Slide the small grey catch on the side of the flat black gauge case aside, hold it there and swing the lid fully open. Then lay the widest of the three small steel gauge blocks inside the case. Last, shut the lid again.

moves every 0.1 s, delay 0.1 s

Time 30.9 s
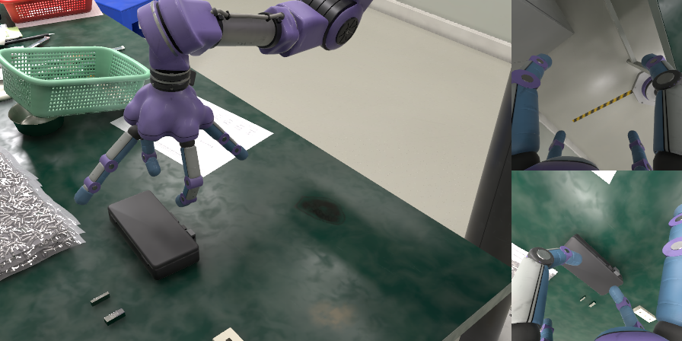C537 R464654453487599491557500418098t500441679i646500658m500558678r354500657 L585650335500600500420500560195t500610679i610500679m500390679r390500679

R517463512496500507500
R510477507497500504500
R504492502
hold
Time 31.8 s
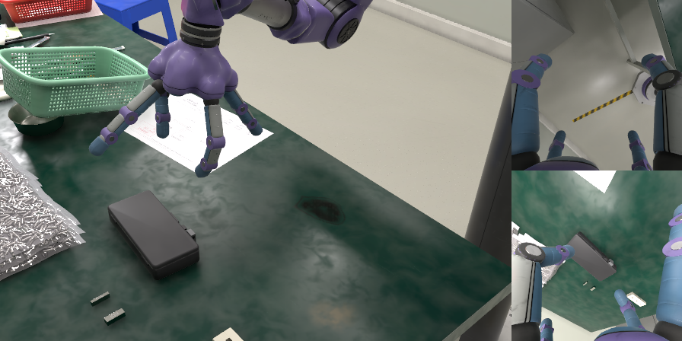C537 R469643456480597486557500418110t500435679i646500658m500565679r354500657 L585650335500600500420500560195t500610679i610500679m500390679r390500679

hold
hold
hold
hold
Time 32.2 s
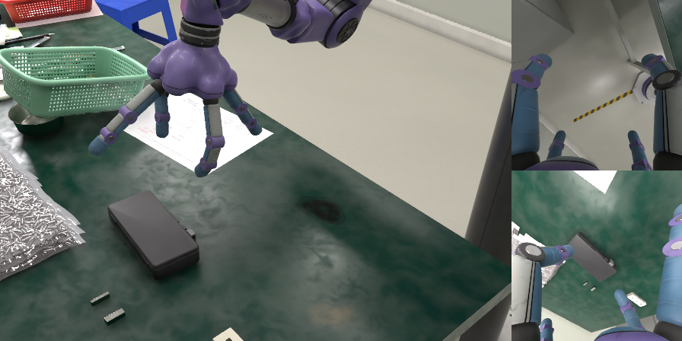C537 R469643456480597486557500418110t500435679i646500658m500565679r354500657 L585650335500600500420500560195t500610679i610500679m500390679r390500679

hold
hold
hold
hold
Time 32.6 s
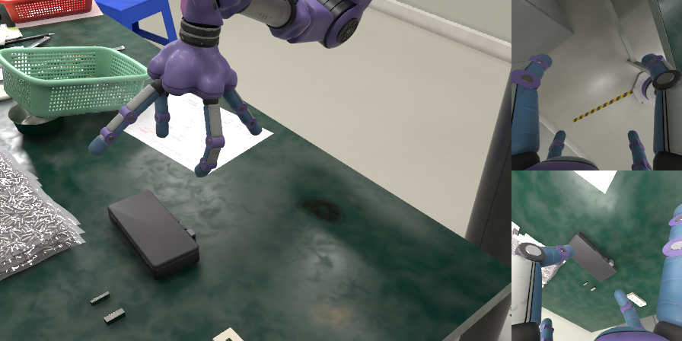C537 R469643456480597486557500418110t500435679i646500658m500565679r354500657 L585650335500600500420500560195t500610679i610500679m500390679r390500679

done
